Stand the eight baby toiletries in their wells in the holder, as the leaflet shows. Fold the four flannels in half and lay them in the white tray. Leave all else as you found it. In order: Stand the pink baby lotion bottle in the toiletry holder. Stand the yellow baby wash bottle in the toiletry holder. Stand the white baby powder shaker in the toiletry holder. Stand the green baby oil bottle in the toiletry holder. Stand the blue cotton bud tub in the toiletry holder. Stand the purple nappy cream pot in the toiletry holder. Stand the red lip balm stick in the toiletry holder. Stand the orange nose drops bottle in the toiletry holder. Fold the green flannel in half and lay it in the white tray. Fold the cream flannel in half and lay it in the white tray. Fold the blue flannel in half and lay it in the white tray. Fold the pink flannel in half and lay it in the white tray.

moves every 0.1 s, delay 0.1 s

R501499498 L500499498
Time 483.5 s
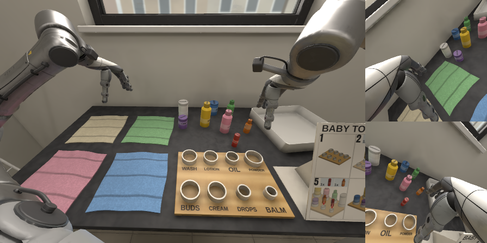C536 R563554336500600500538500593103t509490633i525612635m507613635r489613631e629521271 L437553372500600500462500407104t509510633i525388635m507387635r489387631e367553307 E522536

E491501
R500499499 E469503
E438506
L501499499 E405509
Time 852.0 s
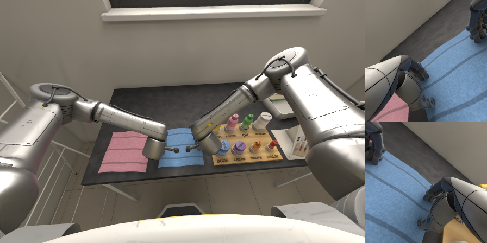C552 R521665339500600501491499600045t514525633i524584635m506588635r488586632e578552336 L474665335499600501509501400045t515474633i525415635m507412635r489414632e404568320 E496552

Rt499504500i500495500m500493500r500494500 Lt499496500i500509499m500508500r500507500
R500501498t499499501m500494500r500494500 Lt499502501i500507500r500507500
Rt499498501m500494500r500495500 Lt499503501r500505500
R500502498499500500500t499497500r500496500 Lt499504501m500504500r500504500
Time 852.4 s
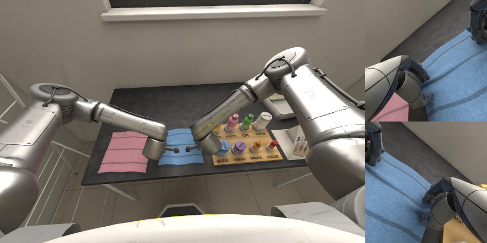C552 R521665339500600501491499600037t515528633i524580635m507584635r488578632e577552336 L474665335499600501509501400037t515471633i525419636m507417635r489423632e404568320 E496552

Rr500497500 L500503497r500503500
R500501497t499496501 Lr500503500
Rt499496501i500500501 L500502496t499504500i500503499r500501500
Rt499494501i500502501m500498500r500504500 Lt499506501i500501500m500501500r500496500
Rt499492501i500503501m500499500r500507500 Lt499508501i500498500m500499500r500492500
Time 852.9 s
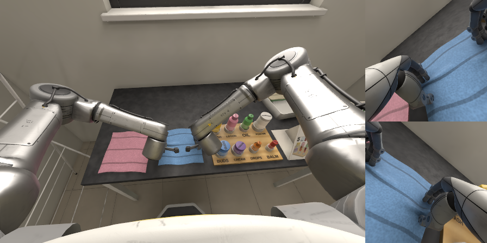C552 R521665339500600501491499600039t515526633i524579635m507583635r488576632e577552336 L474665335499600501509501400039t515474633i525419635m507419635r489425632e404569320 E496552

Rt499492501i501504500m499500500r500508500 Lt499508501i500497500m500498500r500491500
Rt499492501i501504500m500499500 Lt499508500
Rt499492500i501505500m500499500 Lt499508500m500499500
Rt499492500 Lt499508500
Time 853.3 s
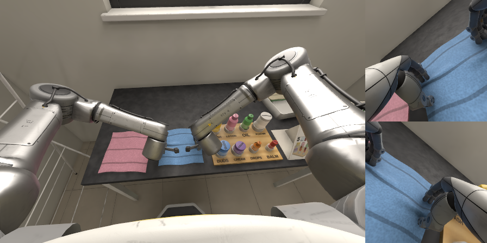C552 R520665339500600501491499600047t514520634i525582635m506585635r488584632e577552337 L474665335499600501509501400047t514480633i525417635m507417635r489416632e404569320 E496552

Rm500498500 Lt499507501m500499501
Rt500500501i500499500m500496500r500498500 Lt500502500r500503500
Rt500506500i500497500m500498500r500494500 Lt500494500i500503500m500501500r500506500
Rt501512498i500494499m500497499 Lt501486498i500507499m500503499
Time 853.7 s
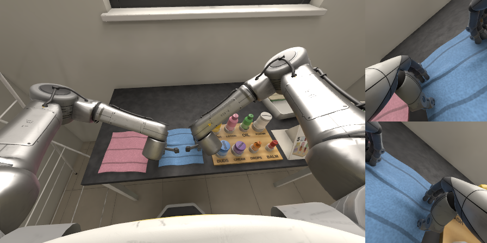C552 R520665339500600501491499600048t513519634i525582635m506585635r488582632e577552337 L474665335499600501509501400048t513481634i525417635m506416635r489419632e404569320 E496552

Rt501519497i499490499m500494499 Lt501480497i499510499m500505499
Rt501518497i499490499m500493499 Lt501482496i499511498m500506499
Rt500513497i499492499m500493499r500498500 Lt500488498i499510499m500506500r500502500
R501502498t500508498i500492499m500492499r500495500 L499502497t499493499i500510499m500506500r500504500
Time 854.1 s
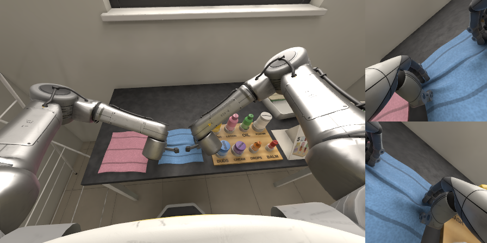C552 R520666339500600501491499600022t517538631i524573635m506580634r488577632e577552336 L474665335499600501509501400022t517461631i524425635m507421634r489423632e404569320 E496552

Rt499502500i500495499r500495500 L499502497t499497500m500505500r500505500
Rt499500501r500496500 Lt499497500i500508499m500506500r500505500
Rt499499501m500496500r500497500 Lt499501500i500505499r500504500
Rt499502500i500495499m500495500r500497500 Lt499499500i499506499m500505499r500504500
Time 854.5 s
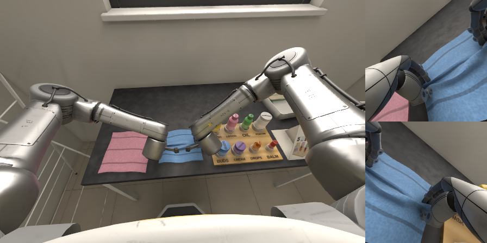C552 R521666339500600501491499600018t517539631i525572634m506577634r488572632e578552336 L474665335499600501509501400017t517459631i525428635m507424635r489428632e404569320 E496552

Rt499502500 Lt499501500m500505499
Rt499506498i499493499m500494499r500498500 L500503496t499496499i499508498m500506499
Rt500507498i499493499m500493499r500498500 Lt499494498m500506499r500501500
R500502497t500507498i499493499r500498500 Lt499494498i500508498r500501500
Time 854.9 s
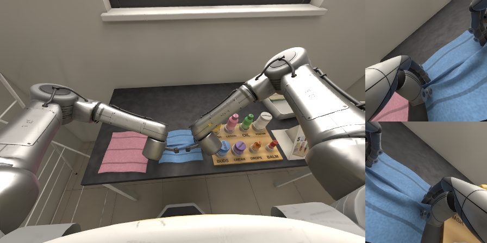C552 R521666339500600501491499600010t518544631i524568634m507572634r488569632e578552336 L474666335499600501509501400011t518456630i524430634m507428634r489431632e404569320 E496552

Rt499506498m500495499r500498500 Lt499495499i500507498r500502500
Rt499506498i499492498m500495499r500497500 Lt499496499m499504499
Rt499506498 Lt499496499i499507498m499505499
Rt499505499 Lt499496499i499508499r500501500
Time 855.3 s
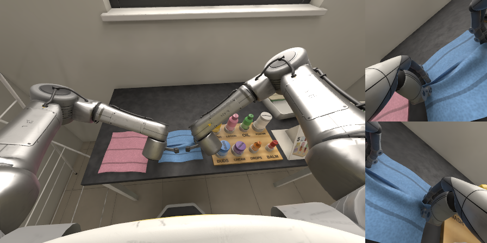C552 R520666339500600501491499600006t518545630i524567634m507569634r488566632e577552336 L474666335499600501509501400009t518455630i525431634m506429634r489432632e404569320 E496552

Rt499505499r500499500 Lt499496499r500501500
Rt499505499i500491498m500497500r500499500 Lt499495498r500502500
Rt499506498m500496500r500498500 Lt499494498i499509497m500504499
Rt499506498 Lt499495498r500502500
Rt500507498i499490498m499495499r500498500 Lt499495499i499509498
Rt500507497i499490497 Lt499495499m500504500
Rt500507498r500498500 Lt499495499
Rt500508497i499489496m500495498 Lt499494498i499510497m500505499r500502499
Rt500507498i499490497 Lt500493497
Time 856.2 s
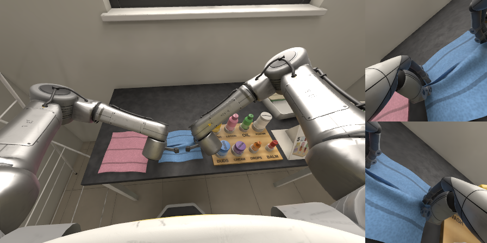C552 R521666340500600501492499600004t518546631i525566635m507568635r489563632e577552336 L474665335500600501509501400005t518454631i524433635m506432635r489436631e404569320 E496552

Rt500507497 Lt500493497i499510497r500502500
Rt500507498 Lt500493497
Rt500507498 Lt500493498m500505499
Rt500507498 Lt500493498
Rt500508497i499489497r500499500 Lt500493497
Rt500508497 Lt500492497i499511497m500506498r500502500
Rt500508497 Lt500493497
Rt500508497m499494498 L500500498500500500500t499496499i499508498m500503499r500499500
Rt500508497 L500500497499500500500t497511502i500495500m500492500r500490500
Rt500508497 Lt495528503i500481501m500484501r500476500
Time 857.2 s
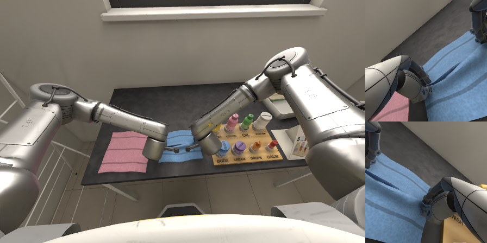C552 R521665340500600501492499600004t518546631i525566636m506567635r489562632e578552336 L474665335500600501509501400012t517459632i524431635m506429634r489431632e404568320 E496552

Rt500508497 L499500497t494533502i500477500m500479501r500480500
Rt500508497 L499499498t495530500i500477500m500480500
Rt500508497 L499498499t497522499i500483499m500484500r500491499
Rt500508497 Lt498514499i500490499m500489500
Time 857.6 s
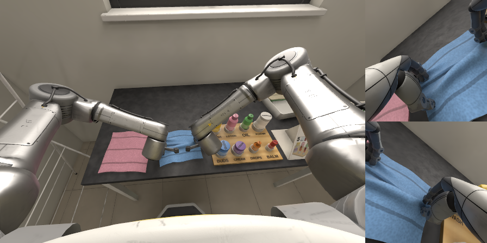C552 R521665340500600501492499600004t518546631i525566636m506567635r489562632e578552336 L474665334499600500509500400069t512492634i524407635m506408635r489413632e403568320 E496552

Rt500508497 L500497500t500502500i500497500m500494500
Rt500508497 Lt501491501i500504501m500502500r500502500
Rt500508497r500499499 L500497499t501482501i500510501m500507500
Rt500508497 L500497499t500498500i500504500m500503500r500499500
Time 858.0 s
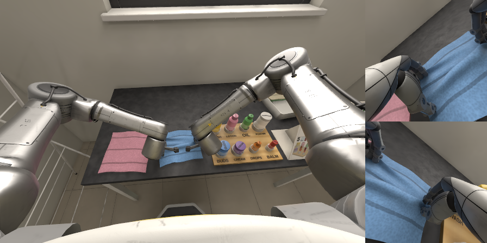C552 R521665340500600501492499600004t518546631i525566636m506567635r489561632e578552336 L474664334499600500509500400065t512488634i524408636m506406635r489411631e403567320 E496552

Rt500508497 L500497499t500501500i500501500m500503500r500498500
Rt500508497
Rt500508497
Rt500508497
Rt500508497
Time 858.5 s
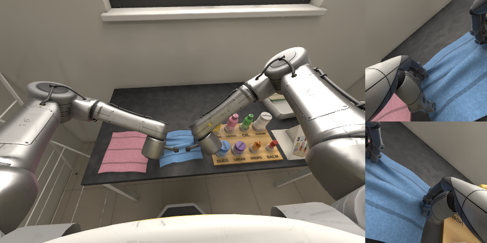C552 R521665340500600501492499600004t518546631i525566636m506567635r489561631e578552336 L474663334499600500509500400064t512489634i525409636m506409635r489409631e403567320 E496552

Rt500508497
Rt500508497
Rt500508497
Rt500508497
Rt500508497
Rt500508497
Rt500508497
Rt500508497
Rt500508497
Rt500508497
Rt500508497
R500499499500500500500t500508497
Rt500508497
Rt500508497
Rt500509497
Rt500509497
R500499499t500509497
Rt500509496i498489496
Rt500509496
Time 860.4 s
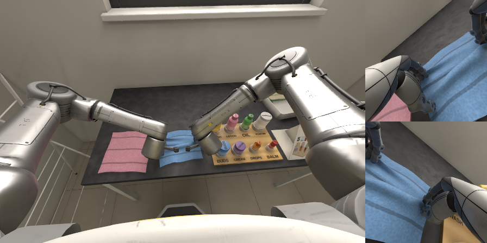C552 R521665340500600501491499600003t518546631i524565635m506567635r489561631e578552336 L474663334499600500509500400064t512489634i525409636m506409635r489409631e403567320 E496552

Rt500509496
Rt500509497
Rt499504499i499492497m500496499r500502501 L500501499
Rt498496501i500497499m500498500r500504501 L500503499
Rt497486503i500504500m500503501r500509500 L500504499
Rt498490502i500502500m500501500r500505500 L500503499
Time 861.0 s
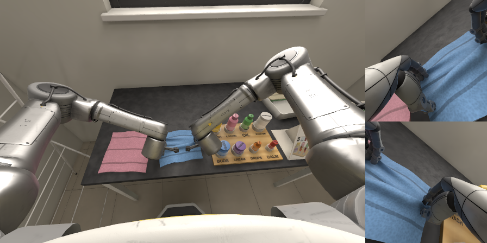C552 R521665340500600501492499600013t516537633i525566635m506567635r489567631e578552336 L474665334499600500509500400064t512489634i524409636m506409635r489409631e403568320 E496552

Rt498488501i500506500m500504500r500505500 L500502499
Rt499494501i500502500m501502500r500501500 L500502499t500501500i500499500m500499500r500498500
R500502498t499491500i500504500m501505500r500504500
R500503497499500500500t498490500i500506500m500507500r500506500 Lm500498501
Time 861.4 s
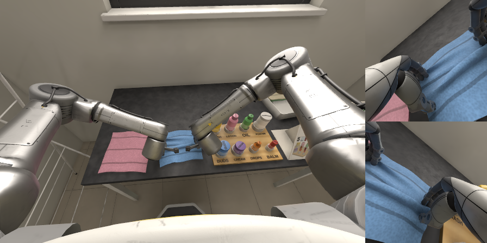C552 R521665340500600501492499600022t515531634i524570635m507570635r489570631e578552336 L474665335499600500509501400064t512489634i524409636m506409635r489408631e404568320 E496552

R500503497t498487500i500508500m500509500r500508500 Lt500502500i501498500
Rt498487501i501509501m500509501
Rt498488501i501508501m500508501 Lm500498500
Rt498488501i501509501m500507501r500502500 Lt500503499i500498499m500496500r500499500
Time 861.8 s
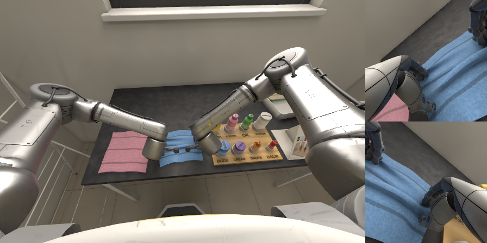C552 R520666339500600500492500600036t514524634i525575635m507578634r488578631e578552337 L474665335499600501509501400065t512490634i525408636m506409635r489407631e404568320 E496552

R501502499t498487501i501510501m500508502r500503500 Lt499504499i500497499
Ri501510501 Lm501496500
Rt498487500i500511500m499509501r500504500 Lt499505500i500496500m501494500r500498500
R501502500i500510500m499509501 Li500496500m501493500
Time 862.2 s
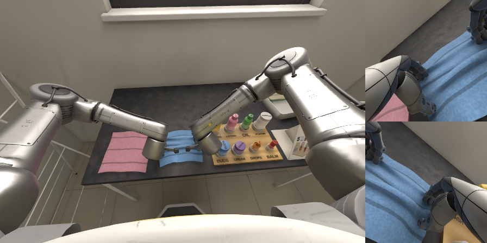C552 R521665339500600500492500600048t513518634i525582635m507581635r488581632e578552337 L474665335499600501509501400070t512493633i525406635m507407635r489406631e404569320 E496552

hold
Rt499491500i501508500m500509501r500503500 Lr500499500
R501501499t499493500 Lt500502500i500497500m499494501r500498500
Rt500502500i500501500m500502500r500499500
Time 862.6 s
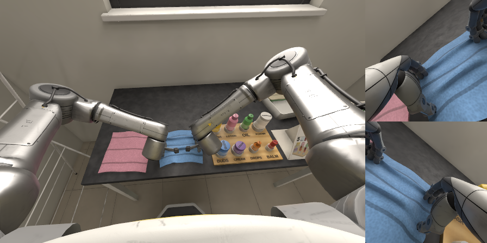C552 R521665339500600500492500600060t512512634i525589635m506587635r488585632e578552337 L474665335499600500509500400075t511495634i525403635m507404635r489404631e404569320 E496552

Rt501511499i500494500m500496500r500495500 Li500498501
Rt501519498i499489499m500493499 L500501500
Rt502522497i499487499m500493499
Rt501515498 Lt500502501i501498500m500494501r500498500
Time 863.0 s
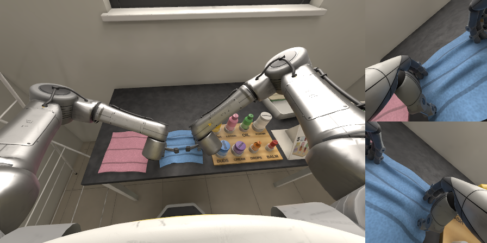C552 R521666339500600500492500600039t515527633i524581634m506583634r488580632e578552337 L474665335499600501509501400077t511496634i525402636m506403635r489403631e404569320 E496552

R500501499t499504499i500498500m500498500r500502500
Rt497490502i500505501m500503501r500505500 Lr500499500
Rt497483502i501509501m500506501r500507500 Lt499503499i500497499m500497500r500501500
Rt497483502i501509501m500506501r500506500 Lt500495500i500502500m500501500r500504500
